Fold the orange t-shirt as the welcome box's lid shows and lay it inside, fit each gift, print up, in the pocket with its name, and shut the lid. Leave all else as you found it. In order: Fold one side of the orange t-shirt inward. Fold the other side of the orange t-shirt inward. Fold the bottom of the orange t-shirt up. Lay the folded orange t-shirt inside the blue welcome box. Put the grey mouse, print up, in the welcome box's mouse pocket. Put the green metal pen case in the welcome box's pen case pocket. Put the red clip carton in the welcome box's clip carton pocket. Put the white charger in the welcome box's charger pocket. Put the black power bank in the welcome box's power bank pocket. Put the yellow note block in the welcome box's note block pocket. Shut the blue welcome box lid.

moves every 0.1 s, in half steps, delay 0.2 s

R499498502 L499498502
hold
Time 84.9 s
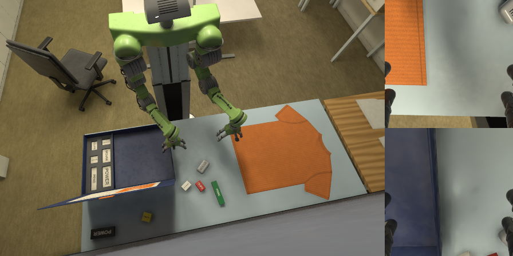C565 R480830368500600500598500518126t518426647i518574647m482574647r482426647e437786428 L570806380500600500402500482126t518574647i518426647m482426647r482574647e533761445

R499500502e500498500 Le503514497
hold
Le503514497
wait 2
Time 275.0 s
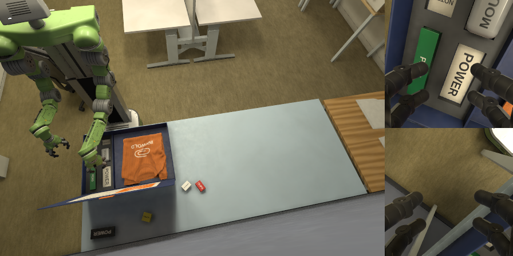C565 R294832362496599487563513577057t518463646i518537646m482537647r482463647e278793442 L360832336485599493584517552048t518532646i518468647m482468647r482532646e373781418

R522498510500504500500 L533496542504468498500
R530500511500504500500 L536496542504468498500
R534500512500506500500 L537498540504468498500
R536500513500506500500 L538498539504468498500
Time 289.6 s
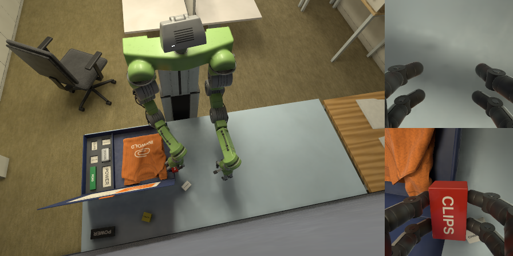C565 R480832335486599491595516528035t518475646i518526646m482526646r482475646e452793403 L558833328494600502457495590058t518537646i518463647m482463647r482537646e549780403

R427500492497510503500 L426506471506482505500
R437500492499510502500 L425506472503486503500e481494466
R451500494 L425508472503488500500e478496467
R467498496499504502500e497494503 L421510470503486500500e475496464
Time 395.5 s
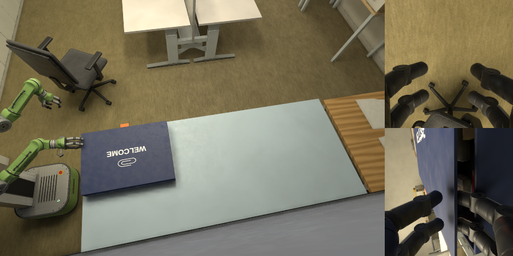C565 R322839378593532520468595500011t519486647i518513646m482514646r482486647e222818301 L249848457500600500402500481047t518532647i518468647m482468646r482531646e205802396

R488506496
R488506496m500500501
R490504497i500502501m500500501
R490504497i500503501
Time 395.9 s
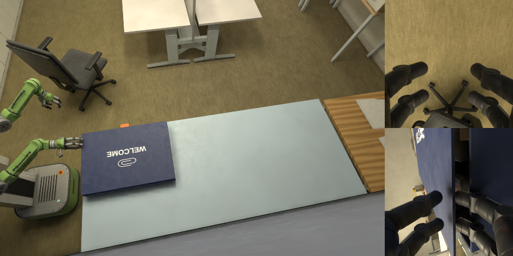C565 R320840378593532520468595500011t519486647i518513646m482514646r482486647e221818300 L249848457500600500402500481047t518532647i518468647m482468646r482531646e205802396

R490504497m500500499
R490504497m500500499
R493502497i500504501
R494502498
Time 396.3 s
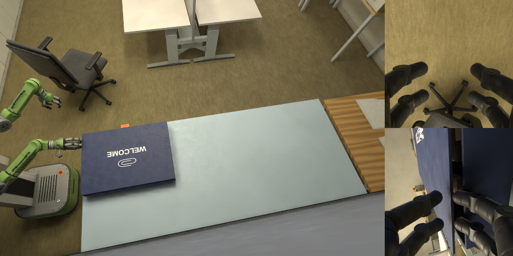C565 R318841377593532520468595500011t519486647i518513646m482515646r482486647e220819299 L249848457500600500402500481047t518532647i518468647m482468646r482531646e205802396

R497502497i500503501m500499500
R494504498m500498500
R493504497
R493502497i500501501
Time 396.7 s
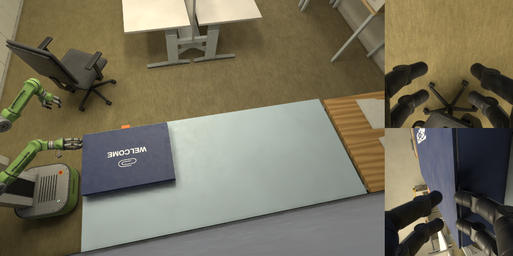C565 R317842377593532519468595500013t519486647i518515646m482515647r482486647e219819299 L249848457500600500402500481047t518532647i518468647m482468646r482531646e205802396

R490500497i500499500
R487500497t500498500i500500499m500502500r500498500
R484498495
R479498494t500498500i500501500m500503500r500497500
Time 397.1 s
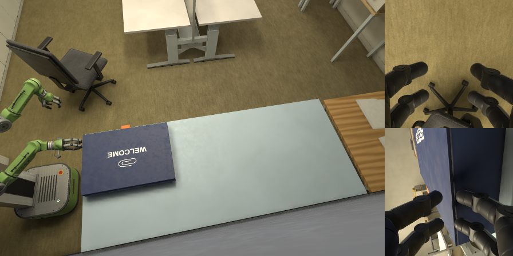C565 R316843377593532520468595500015t519485647i518516647m482514647r482485647e219819298 L249848457500600500402500481047t518532647i518468647m482468646r482531646e205802396

R474496491t500497500i500503500m500504500r500496500
R466494488m500503500r500497500
R459494484t500494500i500507500m500506500r500494500
R453492485t500498500i500503500m500502500r500498500
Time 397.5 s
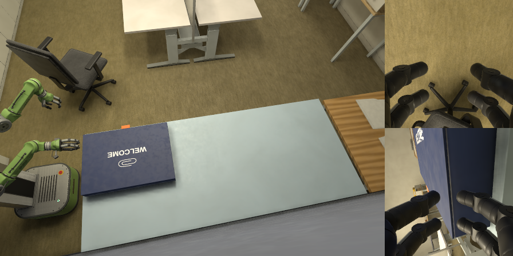C565 R310843375593532520468595500020t519482647i518518646m482518647r482482647e216820295 L249848457500600500402500481047t518532647i518468647m482468646r482531646e205802396

R453492482t500493500i500507500m500507500r500493500
R454490481t500498500i500502500m500503500r500497500
R455490476t500493500i500507500m500507500r500493500
R457488473t500498500i500502500m500502500r500498500
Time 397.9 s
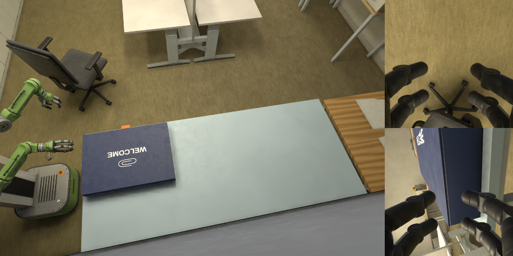C565 R301841372593532520468595500032t519476647i518524646m482524647r482476647e212821289 L249848457500600500402500481047t518532647i518468647m482468646r482531646e205802396

R457488470t500493500i500507500m500507500r500493500
R461486469t500498500i500502500m500502500r500498500
R464488468t500494500i500507500m500507500r500493500
R470488470500502500500t500498500i500502500m500502500r500498500
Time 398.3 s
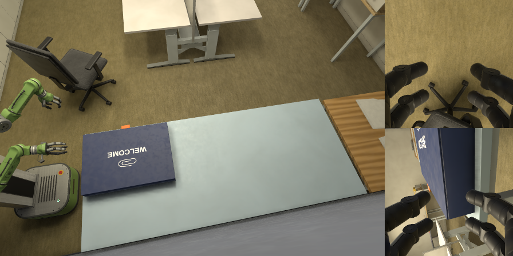C565 R292839366593532520468595500043t519470647i518529647m482529647r482470647e208822281 L249848457500600500402500481047t518532647i518468647m482468646r482531646e205802396

R476490478t500495500i500505500m500505500r500495500
R484492485
R492496491
R497498495
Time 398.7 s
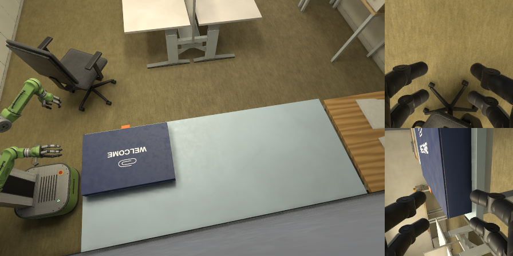C565 R287837362593532519467595500052t519465647i518534647m482534647r482466647e206822276 L249848457500600500402500481047t518532647i518468647m482468646r482531646e205802396

Ri500501500m500501500
hold
hold
hold
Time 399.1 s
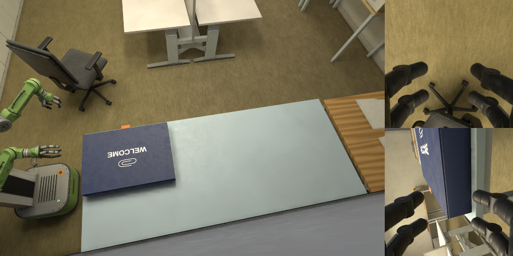C565 R287837361593532519467595500054t519465647i518535647m482535647r482465647e206822276 L249848457500600500402500481047t518532647i518468647m482468646r482531646e205802396

hold
hold
hold
hold
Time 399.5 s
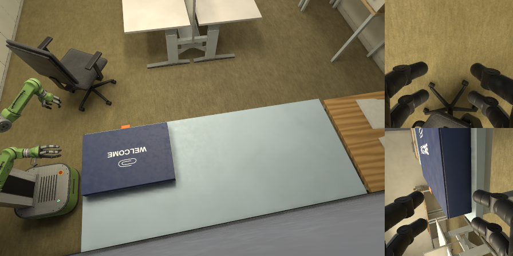C565 R287837361593532519467595500055t519465647i518535647m482535647r482465647e206822276 L249848457500600500402500481047t518532647i518468647m482468646r482531646e205802396

done
